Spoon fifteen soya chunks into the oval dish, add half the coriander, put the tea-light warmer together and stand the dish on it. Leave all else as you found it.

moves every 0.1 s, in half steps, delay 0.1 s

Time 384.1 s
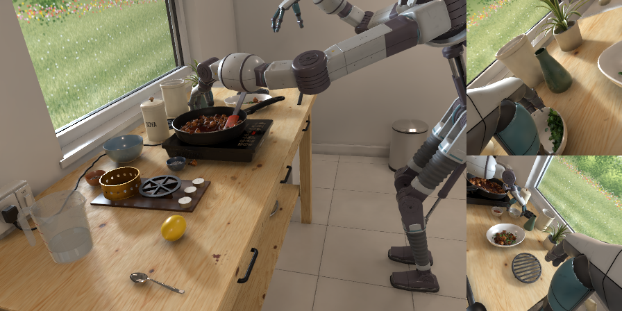C525 R568561760500600500404500471119t521486652i530630654m506630655e681573786 L454633649500600500566500425089t522497654i530388655m506386655e558575558

hold
hold
hold
hold
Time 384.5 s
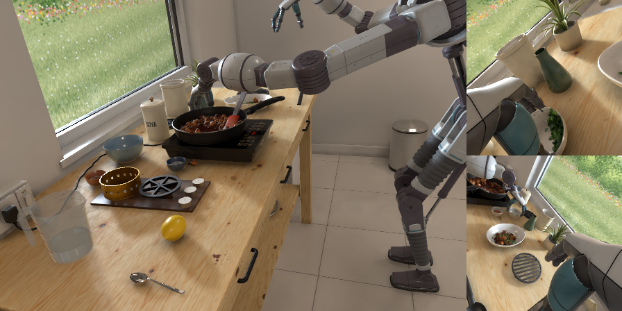C525 R568561760500600500404500471119t521486652i530630654m506630655e681573786 L454633649500600500566500425089t522497654i530388655m506386655e558575558

hold
Lt499484500
hold
Lt500487500i499509500
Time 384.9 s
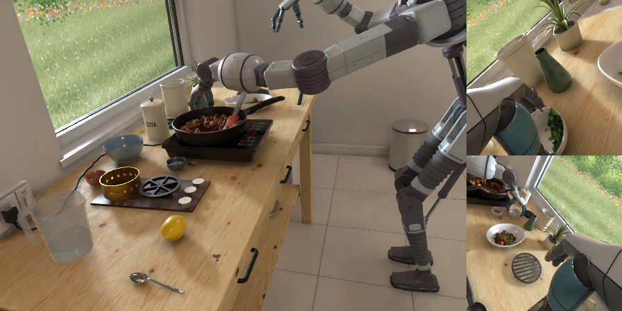C525 R568561760500600500404500471119t521486652i530630654m506630655e681573786 L454633649500600500566500425089t522497653i530388655m506386655e558575558

Lt500495500i500504500m500502500
Lt501500500i500499500m500499500
Lt501500500
Lt501500500i500499500m500499500
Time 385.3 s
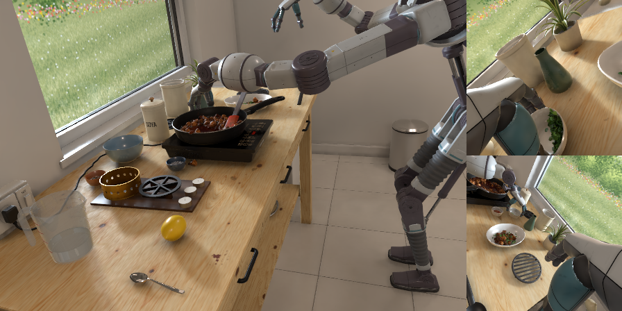C525 R568561760500600500404500471119t521486652i530630654m506630655e681573786 L454633649500600500566500425092t522498653i530387655m506385655e558575558

Lt500501500i500499500m500499500
Lt500502500i500498500m500498500
Lt500507500i500493500m500494500
Lt499510500i500491500m500491500
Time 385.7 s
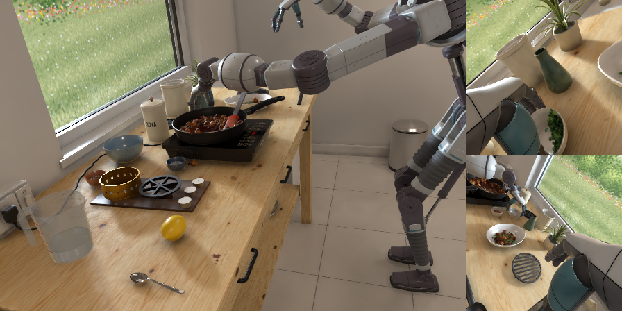C525 R568561760500600500404500471119t521486652i530630654m506630655e681573786 L454632649500600500566500425095t522500653i530385655m506384655e558575558

Lt499507500m500493500
Li500497500
hold
hold
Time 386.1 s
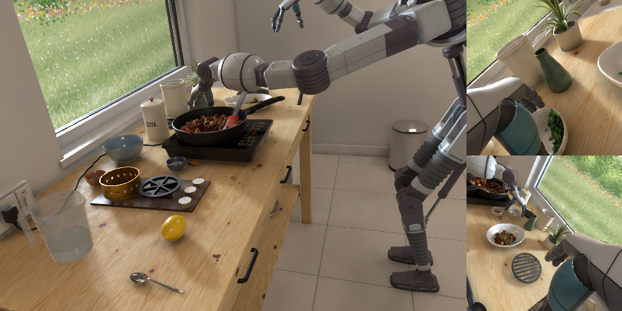C525 R568561760500600500404500471119t521486652i530630654m506630655e681573786 L454632649500600500566500425112t521508653i530376655m506376655e558575558

L500482500
L500458500
L501438496500498500500
L506434492
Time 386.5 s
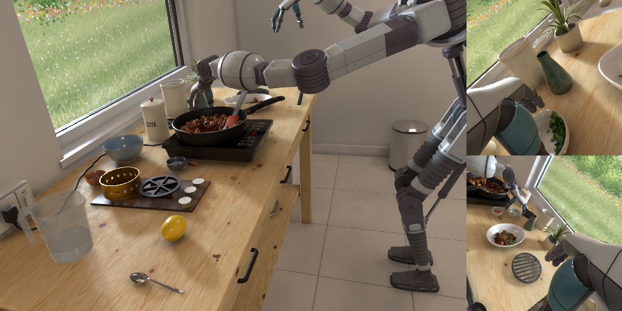C525 R568561760500600500404500471119t521486652i530630654m506630655e681573786 L454627649500600500566500425112t521508653i530376655m506376655e558572556

L513434476500496500500e498470460
L522432459500494500500e504470438
L531428442500492500500e511472422
L538430433500490497500e517476417
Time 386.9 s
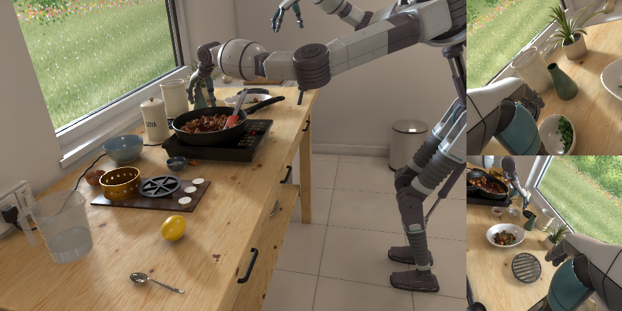C525 R568561761500600500404500471119t521486652i530630654m506630655e681573786 L457613643499600500569501427112t521508653i530376655m506376655e559567545

L538428427500490497500e520474414
L539432426500490497500e522474417
L541436424499488499500
L542438423500488500500
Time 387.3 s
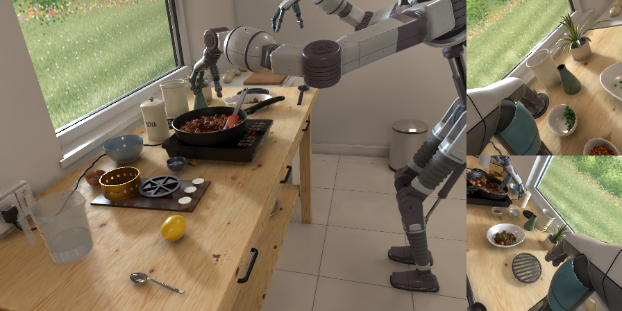C525 R568561760500600500404500471119t521486652i530630654m506630655e681573786 L465598628499600500574501433112t521508653i530376655m506376655e563561527

L545448420500488497500
L547452416500488497500
L547456413500488497500
L548462412500486497500
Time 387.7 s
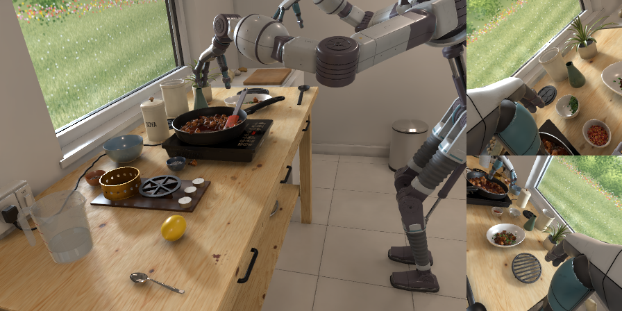C525 R568561760500600500404500471119t521486652i530630654m506630655e681573786 L475587611499600500580501440112t521508653i530376655m506376655e572557510

L549466410500486497500e552472419
L549468407500486497500
L551470406500486497500
L551474406499486499500
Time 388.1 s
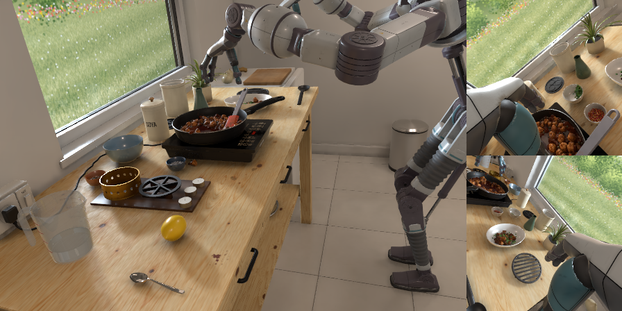C525 R568561760500600500404500471119t521486652i530630654m506630655e681573786 L485580592499600500586501448112t521508653i530376655m506376655e584552493

L549472407499486499500
L549470407500486497500
L551470406500486497500
L551472406499486499500
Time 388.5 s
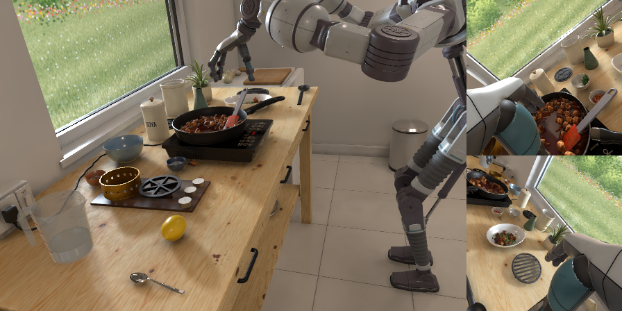C525 R568561760500600500404500471119t521486652i530630654m506630655e681573786 L496574573500600500590501457112t521508653i530376655m506376655e598547479

L549474410500488500500
L545474417501488499500
L538480433500490497500
L528488451500492497500
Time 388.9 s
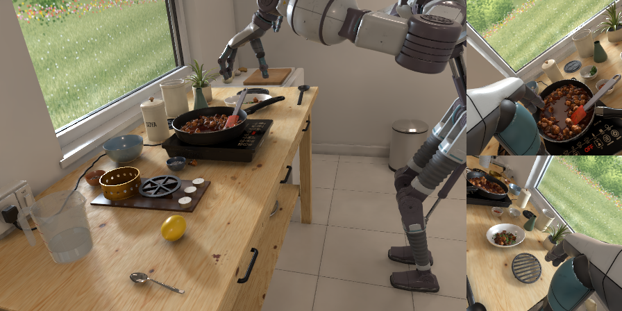C525 R568560760500600500404500471119t521486652i530630654m506630655e681573786 L506569555499600500594501466112t521508653i530376655m506376655e614542469

L513496473
L503498489
hold
hold
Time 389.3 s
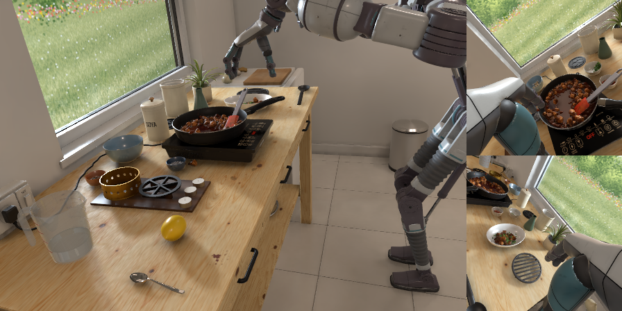C525 R568561760500600500404500471119t521486652i530630654m506630655e681573786 L508568550500600500595500468112t521508653i530376655m506376655e617540467

hold
hold
hold
hold
